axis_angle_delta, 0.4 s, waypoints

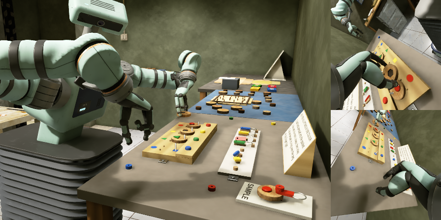R 504 -318 915, 0 0 -100, 50 87 0, 18, tips 13 18 105, 13 61 106, 5 36 63. L 473 107 876, 13 0 -99, 3 100 1, 31, tips 13 -9 105, 13 -69 105, 5 -38 53. Base. Camera 776 -846 1118, -35 91 -23, 93 37 1

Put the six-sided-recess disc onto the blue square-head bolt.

right position: -0.1 0.0 -0.1; rotation: 0.90 0.43 -0.06 0.1; thumb: 0.0 0.0 0.0; index: 0.0 0.0 0.0; middle: 0.0 0.0 -0.1
left position: 2.3 -16.5 -0.2; rotation: -0.01 -0.02 1.00 23.8; gripper: 1.6; thumb: 0.0 -1.2 -0.1; index: 0.1 1.3 -0.1; middle: 0.0 0.0 0.0
base: 0.0 0.0 0.0
